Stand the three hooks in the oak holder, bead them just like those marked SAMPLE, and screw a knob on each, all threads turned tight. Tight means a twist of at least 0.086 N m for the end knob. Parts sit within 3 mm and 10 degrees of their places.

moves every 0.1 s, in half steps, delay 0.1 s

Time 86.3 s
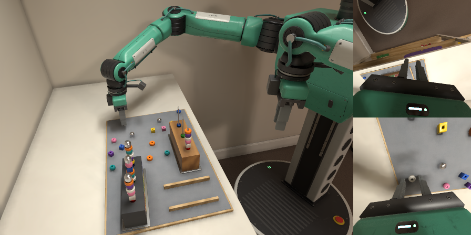C536 R441648448500600500524500403037e495569521 L557597369500600500478500402021e619552300

hold
R503498501
R503498501501500502480
hold
hold
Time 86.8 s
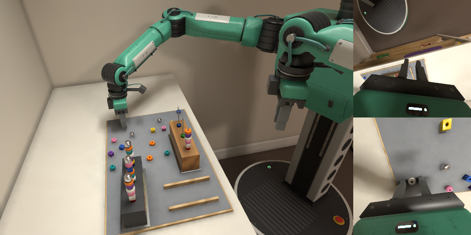C536 R441651448500600500524500403020e494570520 L557597369500600500478500402021e619552300

R503496501
hold
R503496501500500500495
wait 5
R503498501
hold
hold
R505484497
R511466492
R538450473
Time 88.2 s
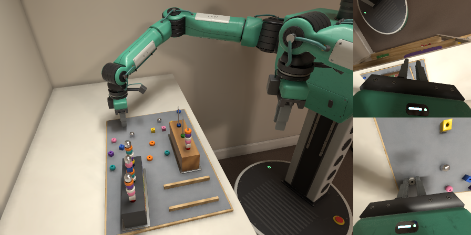C536 R441650448500600500524500403020e495569521 L557597369500600500478500402021e619552300

R566440454e503464494
R585434442500500500500
R593430436
R594432435
R596432434
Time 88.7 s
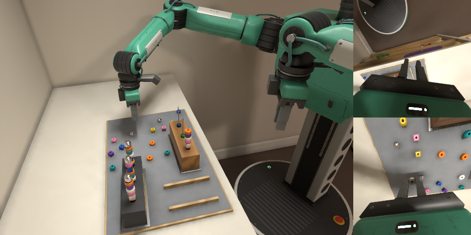C536 R460633435499600500524500403020e496559519 L557597369500600500478500402021e619552301

R596432434e499458460
R596432434
R598430433499500498500
R594434435
R589436437e505460445
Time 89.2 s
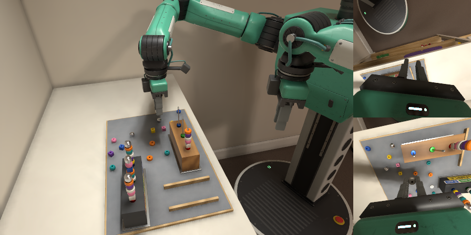C536 R482617420499600500524500403020e496551511 L557597369500600500478500402021e619552300

R582444446e508458446
R558466460
R534488478
R514500493
hold
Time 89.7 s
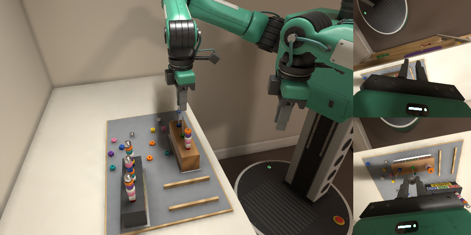C536 R500607408500600500524500403020e498543500 L557597369500600500478500402021e619552300

hold
R503498501
R503502501
R502518499
R502534499
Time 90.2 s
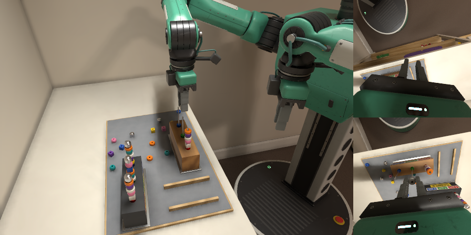C536 R500607408500600500524500403020e497543500 L557597369500600500478500402021e619552300

R502538499
R501538502
R501550502
R501568502
R502576499e489534488
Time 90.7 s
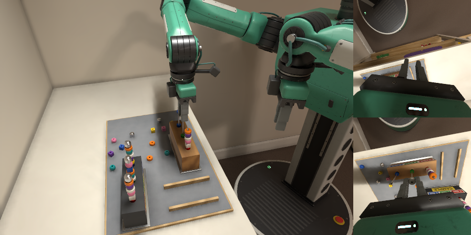C536 R500620407500600500524500403020e495550499 L557597369500600500478500402021e619552300

R503574501e492526489
R503544501e495518494
R503514501
hold
hold
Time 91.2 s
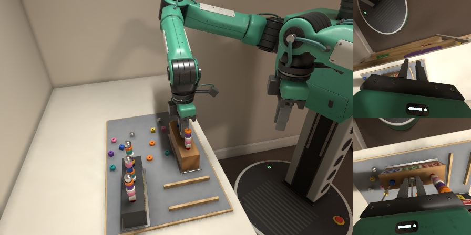C536 R500632407500600500524500403020e494553497 L557597369500600500478500402021e619552300

hold
R501498502500500500514
hold
hold
hold
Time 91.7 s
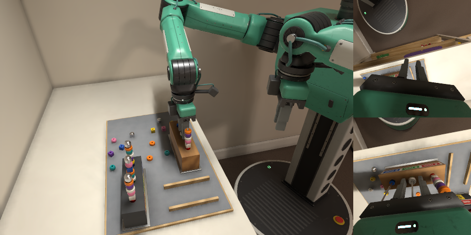C536 R500632407500600500524500403034e494553497 L557597369500600500478500402021e619552300

R500492500
R497478499
R481470494
R441480481
R402494468
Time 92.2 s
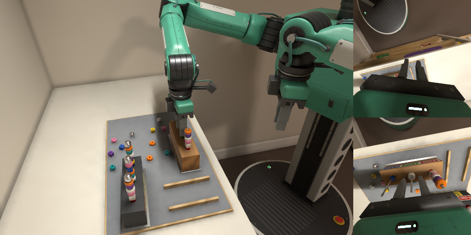C536 R494628405500600500524500403034e494553496 L557597369500600500478500402021e619552300

R381500463e496518453
R373500460e497520438
R372500459e499526428
R372502459e502532418
R370502460
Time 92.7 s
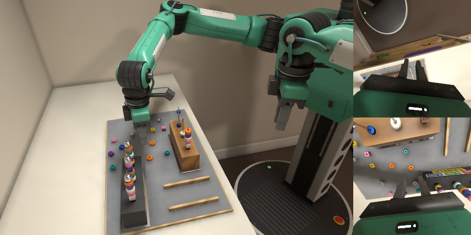C536 R465628396501600500524500403034e493557485 L557597369500600500478500402021e619552300

R384516464
R419552475
R451574485
R479566495
R496542500
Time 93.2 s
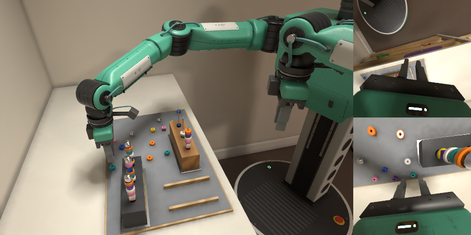C536 R443640388501600500524500403034e496571464 L557597369500600500478500402021e619552300

R501518502
hold
R503498501
hold
hold
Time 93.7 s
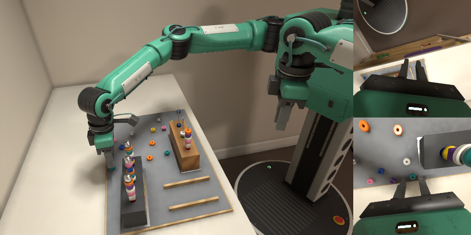C536 R443643388500600500524500403034e496573464 L557597369500600500478500402021e620552300

hold
R502512499
R501528497
R501536497
R502532499
R503516501
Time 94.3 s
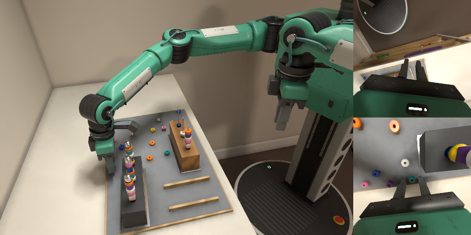C536 R442649387500600500524500403034e496577462 L557597369500600500478500402021e619552300

R504506503
hold
R502498504500500500481
hold
hold
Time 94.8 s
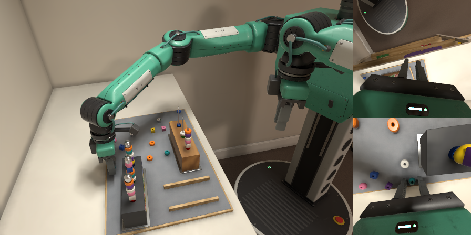C536 R442650387500600500524500403018e496577462 L557597369500600500478500402021e619552300

hold
hold
R503498501500500500496
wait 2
R501482502
R503462501
R505426502
R512400505
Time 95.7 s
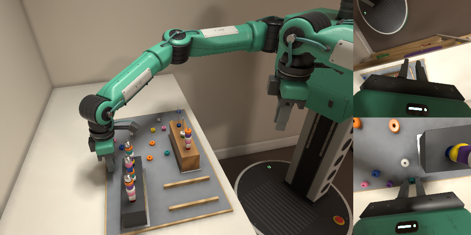C536 R442646387500600500524500403018e496573463 L557597369500600500478500402021e619552300

R531384511
R555390519e498426548
R581408530
R603428536
R618450540
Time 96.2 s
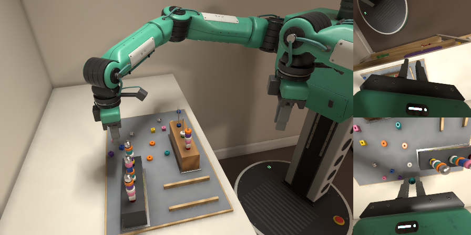C536 R455620392499600500524500403018e495555479 L557597369500600500478500402021e620552300

R622462540
R623468541e506466563
R623468541e509466556
R620470539e511468546
R606474535
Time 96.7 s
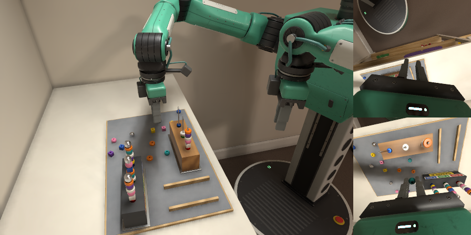C536 R483611402499600500524500403018e496547494 L557597369500600500478500402021e619552300

R577488525
R544502515
R519508506
hold
hold
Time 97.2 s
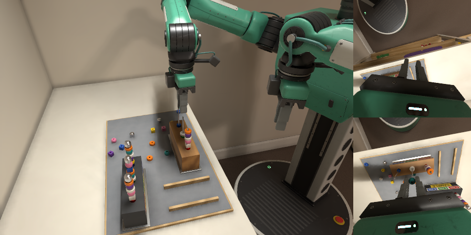C536 R500608407500600500524500403018e497543500 L557597369500600500478500402021e619552300

hold
R504510500
R504522500
R503530501
R503534501498500501500
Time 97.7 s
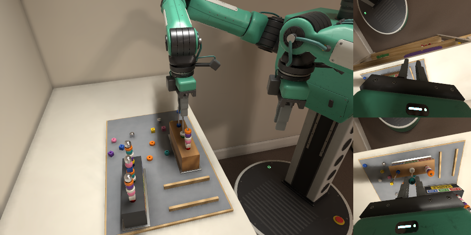C536 R500613407500600500524500403018e496545499 L557597369500600500478500402021e619552300

R503544501
R501558502
R500564500e492526489
R500562500e493524486
R503538501
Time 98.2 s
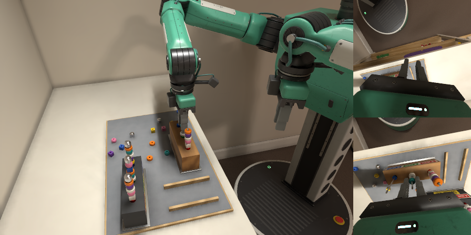C536 R500627407500600500524500403018e494551498 L557597369500600500478500402021e619552300

hold
hold
hold
hold
hold
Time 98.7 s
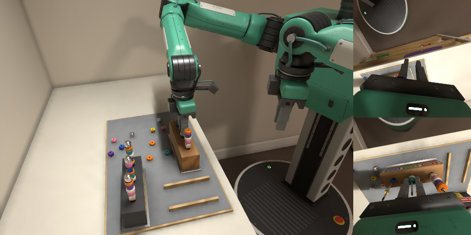C536 R500629407500600500524500403018e494552498 L557597369500600500478500402021e619552300

hold
R503498501500500500514
hold
hold
hold
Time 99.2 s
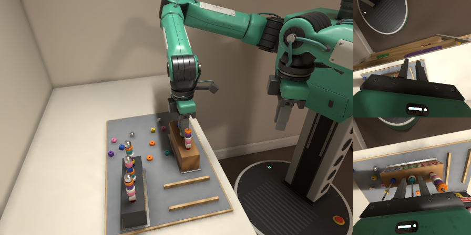C536 R500629407500600500524500403032e494552498 L557597369500600500478500402021e619552300

R500496500
R500484500
R503466501
R501438502
R496416505500496500504
R471420513500484500500
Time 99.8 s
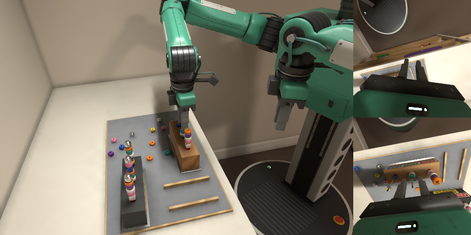C536 R499618407500600500525500403033e496548500 L557597369500600500478500402021e619552300

R446450522500470500500e504492520
R427510529500462500500
R423562529501458502500
R423590529503458501500
R426592527501460502500
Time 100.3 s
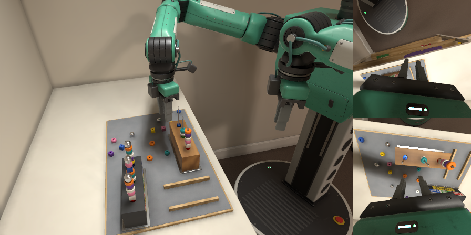C536 R482623414501600500555500417036e494554505 L557597369500600500478500402021e619552300

R442590523499468503500e490548503
R460586519499478503500e492542497
R481566510501488502500e494532492
R493542504e495522491
R502518499e498508492
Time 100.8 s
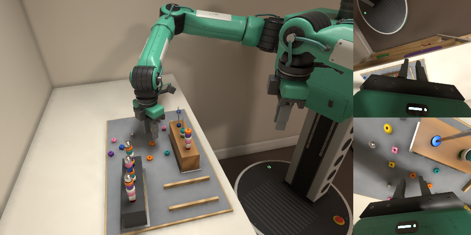C536 R472642417500600500569500428036e492564505 L557597369500600500478500402021e619552300

Re499504494
hold
hold
R502512499
R501528497
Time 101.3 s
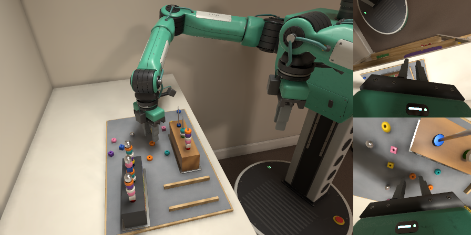C536 R472644417500600500569500428036e492565505 L557597369500600500478500402021e619552300

R501536497
R502532499
R503518501
hold
hold
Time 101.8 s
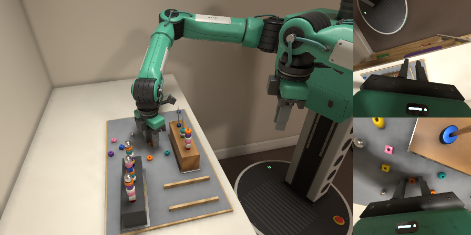C536 R472650417500600500569500427036e492568504 L557597369500600500478500402021e619552300

R503498501500500500480
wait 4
R502498499500500500495
hold
hold
hold
R503482501
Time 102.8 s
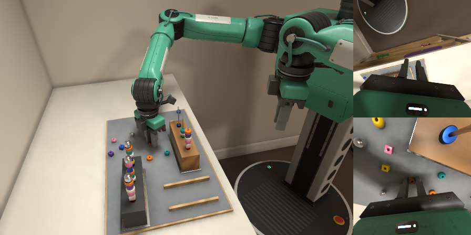C536 R472651417500600500569500427021e492568504 L557597369500600500478500402021e619552300

R503462501
R508430498
R518404495e507456505
R534390491e510446502
R552386484e511446499
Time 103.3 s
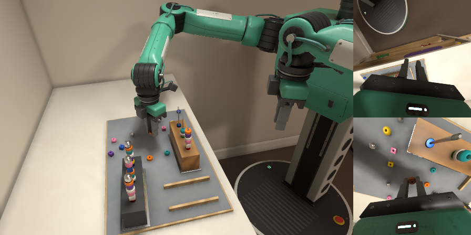C536 R475632416500600500569500427021e493559506 L557597369500600500478500402021e619552300

R571394476e510452488
R582406471e510452481
R588418470e510456477
R583430472e509462475
R560460482e507476478
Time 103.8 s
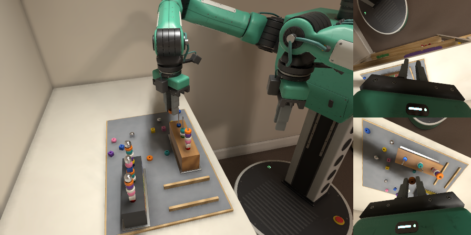C536 R493610410499600500569501428021e496548503 L557597369500600500478500402021e619552300

R536486490
R515498494
hold
R503500501
hold
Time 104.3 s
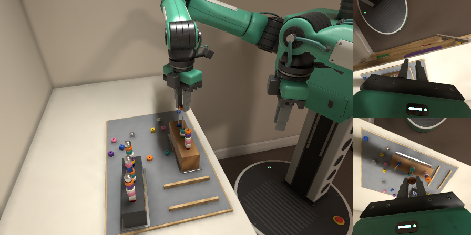C536 R500607408500600501569500427021e497545500 L557597369500600500478500402021e619552301

R503500501
R502516499
R502534499
R503540501
R503536501
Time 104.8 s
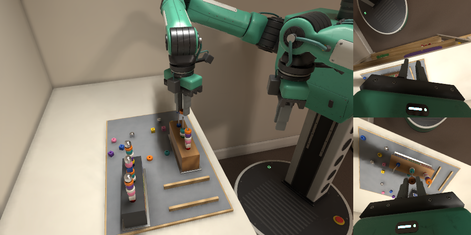C536 R500612407500600501569500427021e496547500 L557597369500600500478500402021e619552300

R503538501498498501500
R503544501
R501548502
R501544502e495516491
R501528502
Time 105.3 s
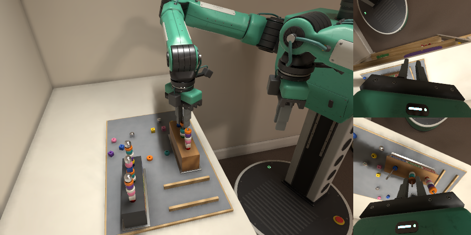C536 R500624407500600500569500428021e494553499 L557597369500600500478500402021e619552300

hold
hold
hold
hold
R502498499500500500513
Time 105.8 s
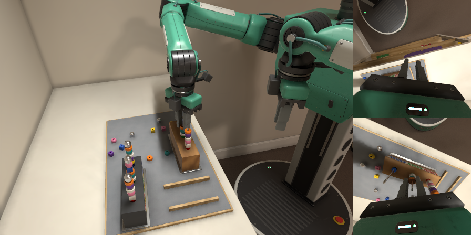C536 R500626407500600500569500428021e494553499 L557597369500600500478500402021e619552300

hold
hold
hold
R503494501
R503480501
R501458502
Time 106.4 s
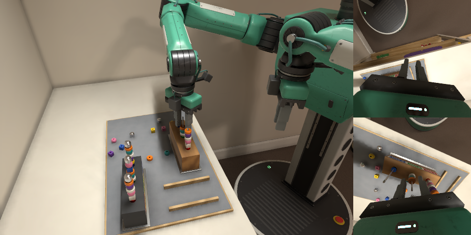C536 R500624407500600500569500428034e494552499 L557597369500600500478500402021e619552300

R501426502500502500500
R490414503500508500496
R454440506500526500500e507478505
R420488511500546500500e501496502
R400534512500556500500
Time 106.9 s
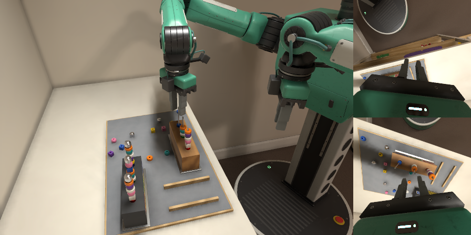C536 R491610408500600500555500417030e496547501 L557597369499600500478500402021e619552300

R396562512500560500500
R394572513500560500500
R396572512500560500500
R398574513498560501500
R398574513499560503500e490542467
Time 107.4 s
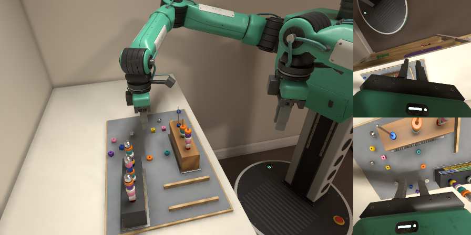C536 R464628410501600500505500400030e493557498 L557597369500600500478500402021e619552300

R402570511499556503500e491538457
R418558507501546502500
R449546506501530502500
R477530503499514503500
R494514501
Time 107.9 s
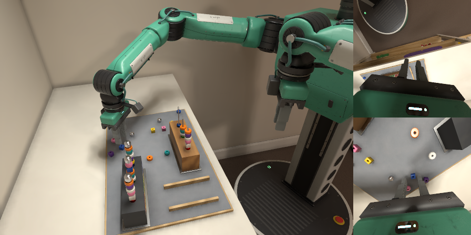C536 R446642412500600500470500405030e492565491 L557597369500600500478500402021e619552300

R500502500498502501500
hold
hold
R504514498
R503528496
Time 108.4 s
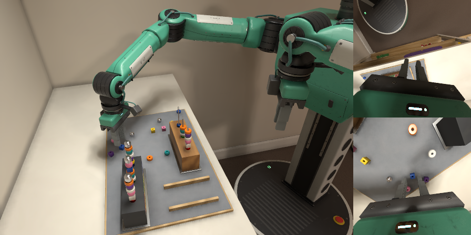C536 R445644412500600500469500405030e492566491 L557597369500600500478500402021e619552300

R501534497
R500530500
R503518501
hold
R503498501
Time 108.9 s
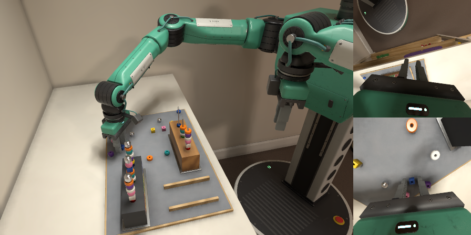C536 R445650411500600500469500405030e491569489 L557597369500600500478500402021e619552300

R501498502500500500481
hold
R503498501
hold
hold
hold
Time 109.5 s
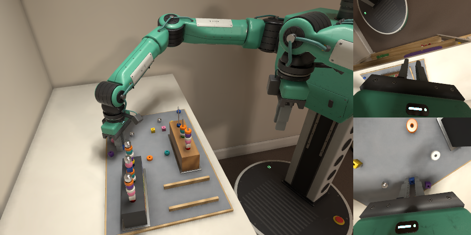C536 R445650412500600500469500405015e491569489 L557597369500600500478500402021e619552300

R504482500500498500500
R513466500500496500500
R541446497500488500500
R571434494500480500500
R595424491500474500500
R604422491500472500500e509448522
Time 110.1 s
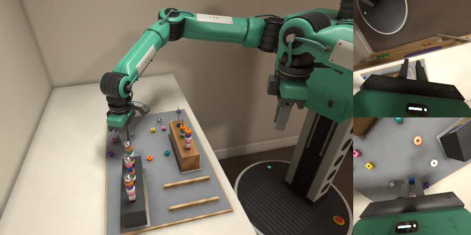C536 R456639411500600499480499402015e492561496 L557597369500600500478500402021e619552300

R606420492502472499500
R608420491501472497500
R608420491501470497500
R606422492500470500500
R602424492500472500500
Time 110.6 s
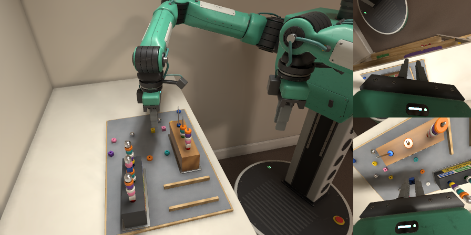C536 R483619409500600500506500400015e495549501 L557597369500600500478500402021e619552300

R591434493501476497500e512464493
R565460495501482497500
R541484497501488497500
hold
hold
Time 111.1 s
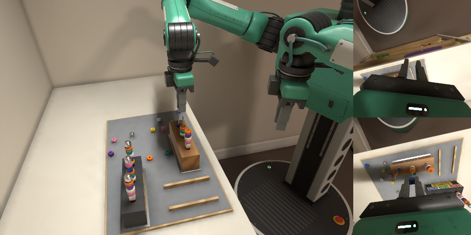C536 R500608408501600500522500403015e497543500 L557597369500600500478500402021e619552300

R503498501
hold
R503498501
hold
R500506500
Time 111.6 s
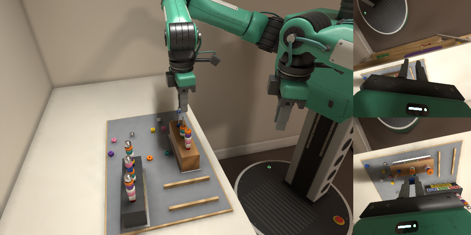C536 R500608408501600500522500403015e497543500 L557597369500600500478500402021e619552300

R500520500499498503500
R502530499499496503500
R502532499
R500540500
R501556502
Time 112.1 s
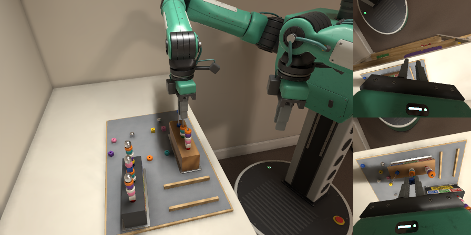C536 R500614407500600500524500403015e496546500 L557597369500600500478500402021e619552300

R501554502e493522490
R503528501
hold
hold
hold
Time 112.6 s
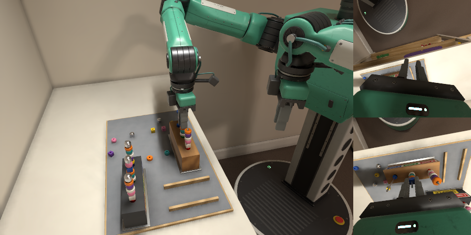C536 R500623407500600499524500403015e495549499 L557597369500600500478500402021e619552300

R500498500500500500512
hold
R503498501
hold
hold
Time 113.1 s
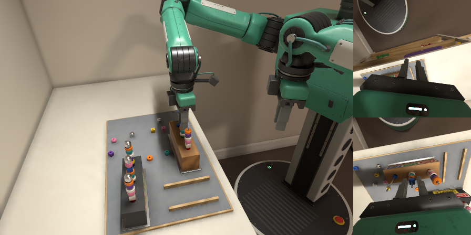C536 R500623407500600500524500403027e495549499 L557597369500600500478500402021e619552300

R501486502
R498470501500500500507
R471466509
R432476517
R399504526
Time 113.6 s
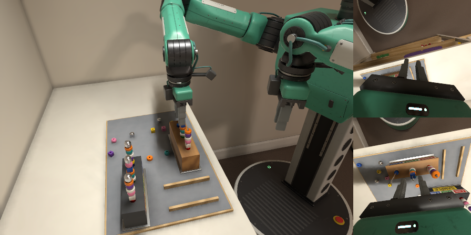C536 R493618409500600500524500403034e495549501 L557597369500600500478500402021e619552300

R385534531e491530509
R379552532e490536503
R377554533501500502500e489538492
R379556532
R377556533
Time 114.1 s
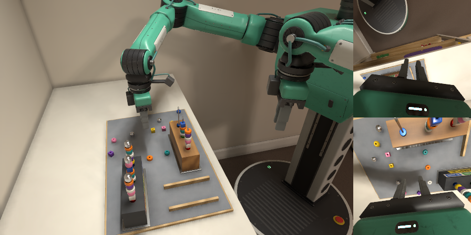C536 R462629416501600500524500403034e493558502 L557597369500600500478500402021e619552300

R382554530
R391550528
R418542520
R450534513
R480520504
